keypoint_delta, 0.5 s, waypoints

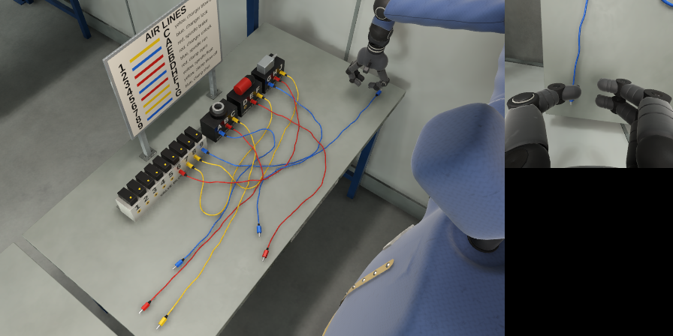R 432 1285 1245, 0 100 1, -85 0 52, 23, tips 0 -24 159, 15 22 160, -15 22 160. Base. Camera 2230, 0 83 56, 100 0 0

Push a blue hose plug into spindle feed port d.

R561531516492500496506500500t500500501i500500500m500500500 B500500500
